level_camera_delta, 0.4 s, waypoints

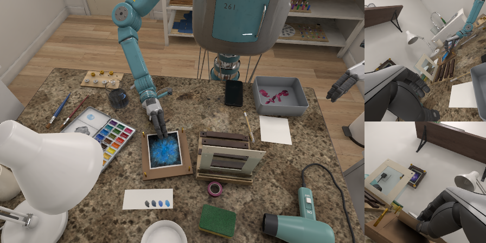R -64 621 415, 30 61 -73, 6 -78 -62, 0, tips 14 38 125, 21 49 125, 4 50 126. L 486 499 481, -30 94 -17, 81 34 47, 40, tips 15 -20 125, 21 -74 126, 4 -74 125. Base. Camera 672, 0 80 60, 100 0 0

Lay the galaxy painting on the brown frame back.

R500502499502501500500t502510497i500495498m500496498 L500500500500500500501t500500500i500500500m500500500 B500500500
